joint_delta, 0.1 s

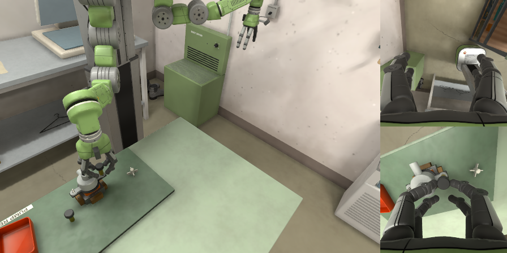R joints 52 -10 41 83 117 152 3, 316 -497 123, 0 0 -100, 48 88 0, 22, tips 19 -19 147, 18 20 147, -18 17 147, -18 -18 146. L joints 39 -8 93 32 108 162 158, 418 474 287, 0 0 -100, 0 -100 0, 126, tips 18 74 147, 18 -74 147, -18 -74 147, -18 74 147. Torso joints 808. Base. Camera 775 -781 745, -35 67 -65, 85 52 8

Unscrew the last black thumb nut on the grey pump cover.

R498490509501512488451484t500508496i500487495m500489495r500511495 B500500500
